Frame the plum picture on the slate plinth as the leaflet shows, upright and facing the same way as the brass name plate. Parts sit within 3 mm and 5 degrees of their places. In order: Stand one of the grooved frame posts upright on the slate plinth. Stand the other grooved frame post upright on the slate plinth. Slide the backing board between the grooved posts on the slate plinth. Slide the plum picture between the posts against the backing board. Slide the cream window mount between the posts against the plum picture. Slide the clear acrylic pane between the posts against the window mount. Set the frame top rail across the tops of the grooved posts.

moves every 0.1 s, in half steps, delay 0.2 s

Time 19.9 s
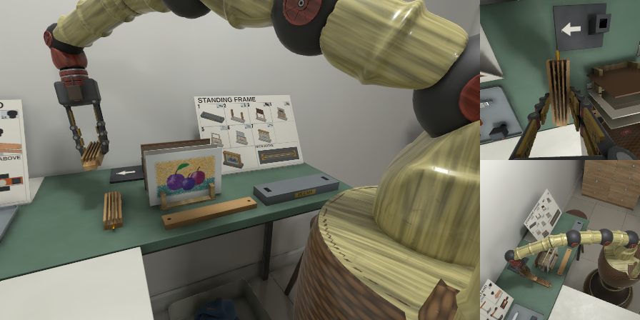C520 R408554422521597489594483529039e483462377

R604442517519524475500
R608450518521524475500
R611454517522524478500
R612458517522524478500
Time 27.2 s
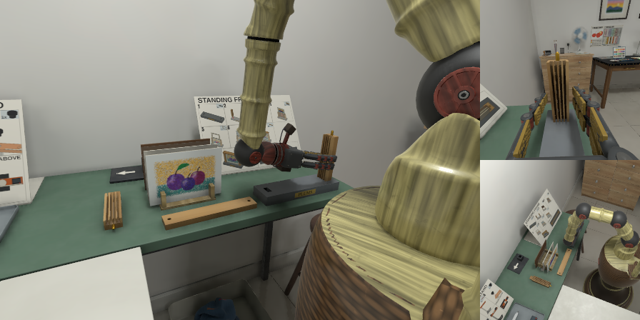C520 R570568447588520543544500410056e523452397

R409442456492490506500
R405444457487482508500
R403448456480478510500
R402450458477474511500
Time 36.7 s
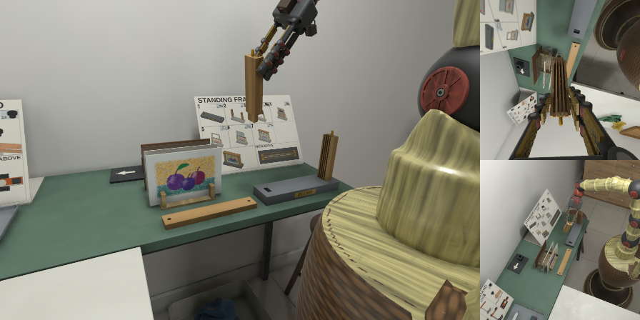C520 R519505423445581478558517420039e569395349

R551604517475518506500
R538608513479516506500
R529610508482512504500
R518604504486508504500
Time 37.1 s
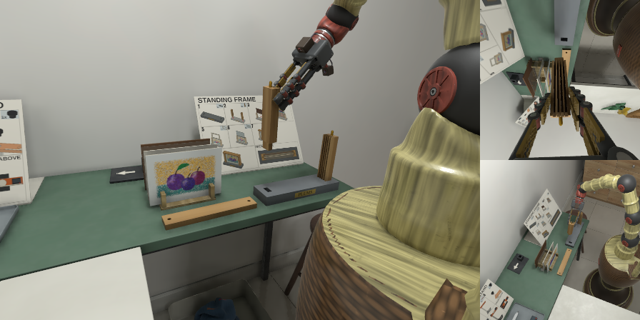C520 R529523427439574472548506412039e571401365

R509596499
R504574499498504499500
R501550496
R501524496
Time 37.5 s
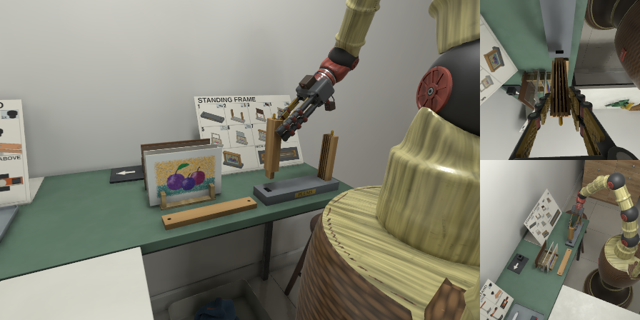C520 R532544429435569468544500410039e574412384

Re498504518
hold
hold
hold
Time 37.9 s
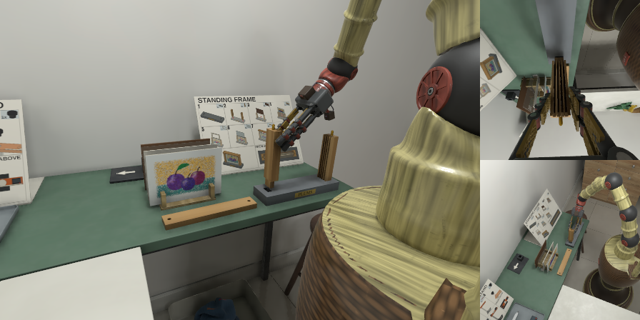C520 R532549428436570469543500410039e575415389

hold
hold
R498496495
hold
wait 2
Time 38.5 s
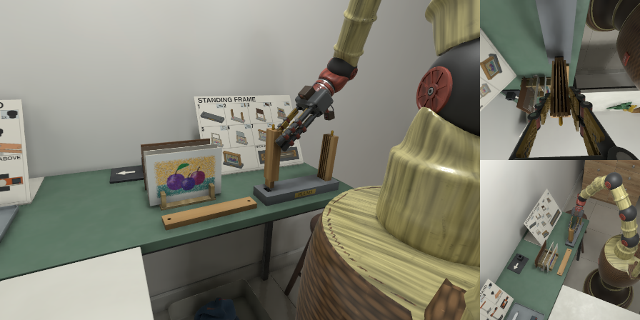C520 R532549428436570469543500410039e575415389

R498502495
R494506494
R496508494
R499506496
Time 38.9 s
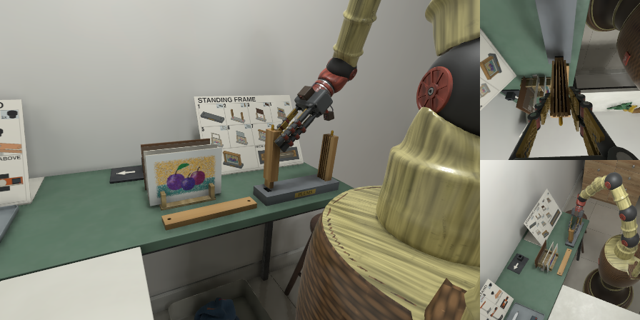C520 R531550428436570469543500410039e574415389

R501506496
R501508496
R501512496499500502500
R503516497499502502500
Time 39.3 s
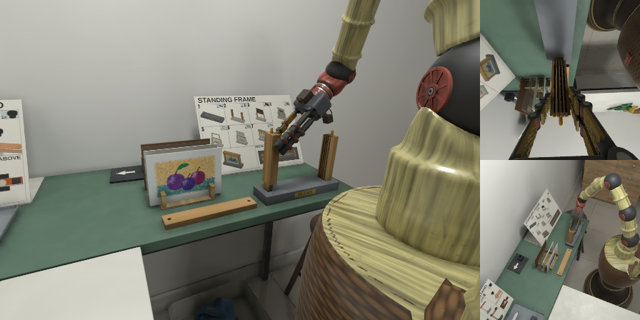C520 R531552428436570469543500410039e574416390

R503518497
R501518496
R501516496500500500500
R501510498
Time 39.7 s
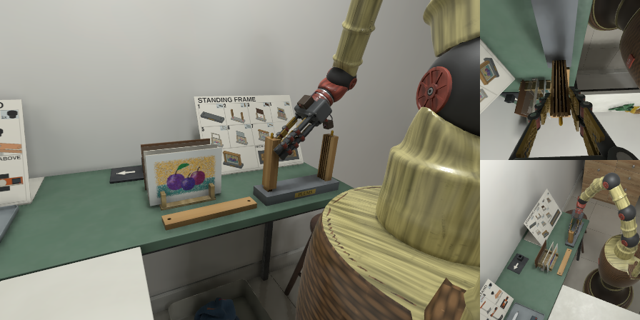C520 R531556427434569470542500409039e575419393

R501504498
hold
hold
R499500496501500498517
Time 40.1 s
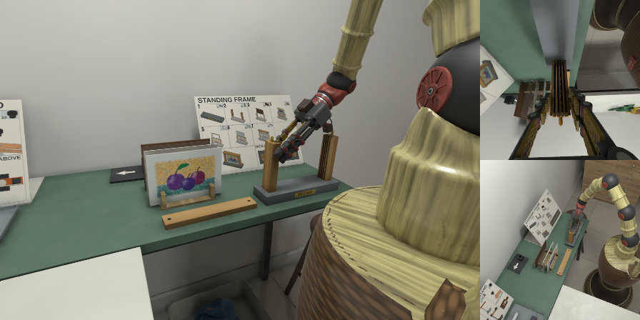C520 R531558428434569469542500409039e575420395

hold
hold
hold
hold
hold
